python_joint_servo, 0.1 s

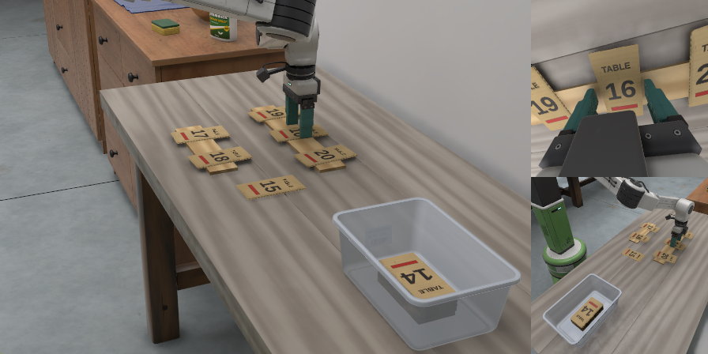R joints 17 75 -111 89 75 -69 81, 845 201 827, 0 0 -100, -6 -100 0, 76. Torso joints 485. Base. Camera 112 -1283 1498, 36 82 -44, 92 -40 0
arm.servo_j([0.303, 1.310, -1.940, 1.549, 1.303, -1.209, 1.406])
arm.gripper.move(0.076)
torso.move(0.485)
base.move(0.000, 0.000, 0.000)

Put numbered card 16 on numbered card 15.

arm.servo_j([0.301, 1.301, -1.941, 1.538, 1.297, -1.205, 1.410])
arm.gripper.move(0.073)
